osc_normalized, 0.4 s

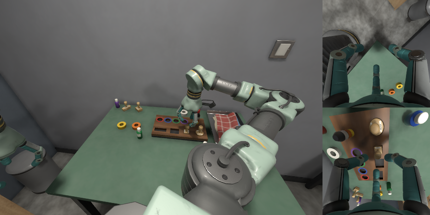R 191 -578 115, 5 -7 -100, 23 97 -5, 44, tips 0 -30 146, 26 15 146, -26 15 146. L 532 -41 183, 16 13 -98, 98 6 17, 67, tips 0 41 146, 36 -21 147, -36 -21 146. Base. Head -60 34. Camera 67 -80 533, 41 -71 -57, -87 -50 0

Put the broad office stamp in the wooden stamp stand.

[0.173, -0.178, 0.139, -0.010, -0.012, -0.410, 0.38, 0.000, 0.000, 0.000, 0.000, 0.000, 0.000, 0.000, 0.000, 0.000, 0.000, 0.000, 0.000, 0.000, 0.000, 0.000, 0.06, 0.000, 0.000, 0.000, 0.000, 0.000, 0.000, 0.000, 0.000, 0.000, 0.000, 0.000, 0.000, 0.000, 0.000]
